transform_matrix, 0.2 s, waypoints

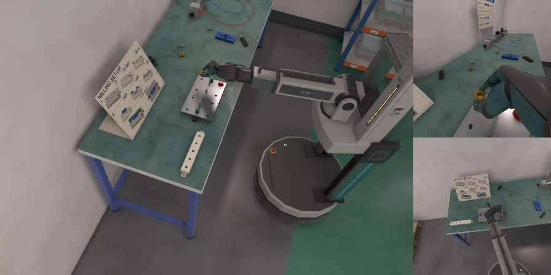R 744 -208 124, 66 -11 -74, -16 -99 0, 5, tips 16 30 121, 16 66 123, 7 32 70, -8 29 65, -17 31 57. Base. Camera 832 1075 1415, -7 -55 -83, -100 1 7
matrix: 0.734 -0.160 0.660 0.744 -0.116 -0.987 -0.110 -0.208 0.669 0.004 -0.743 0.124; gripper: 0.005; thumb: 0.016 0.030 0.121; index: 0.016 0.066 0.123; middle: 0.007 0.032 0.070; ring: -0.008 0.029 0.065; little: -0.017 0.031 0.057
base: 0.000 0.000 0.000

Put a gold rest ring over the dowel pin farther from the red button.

matrix: 0.735 -0.160 0.659 0.742 -0.124 -0.987 -0.101 -0.153 0.667 -0.008 -0.745 0.117; gripper: 0.000; thumb: 0.018 0.042 0.117; index: 0.018 0.053 0.120; ring: -0.008 0.029 0.063; little: -0.017 0.031 0.058
